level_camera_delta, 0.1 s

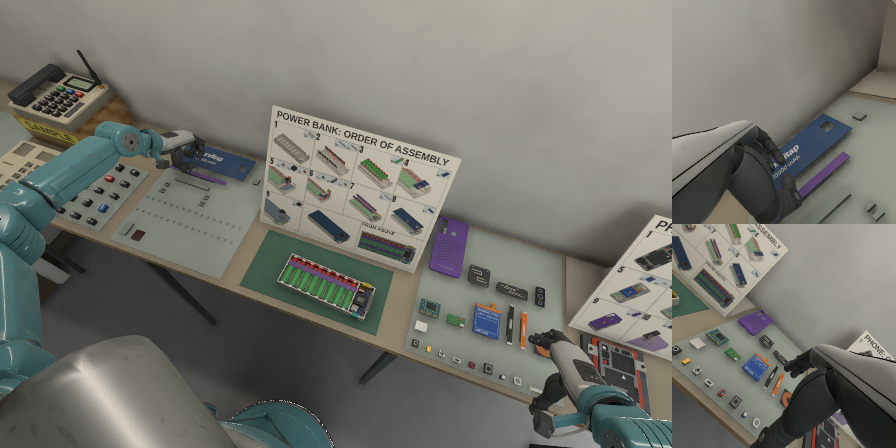R 381 613 76, 0 100 0, 33 0 94, 96, tips 15 -12 123, 21 106 124, 4 106 125. L -348 710 612, 17 99 3, -39 9 -92, 8, tips 18 -31 106, 18 -63 108, 7 -44 74. Base. Camera 1620, 4 86 52, 100 -5 0

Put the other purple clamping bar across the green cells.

R500500500t500500500 L487504512501500500499t500500500i500500500m500500500 B500500500
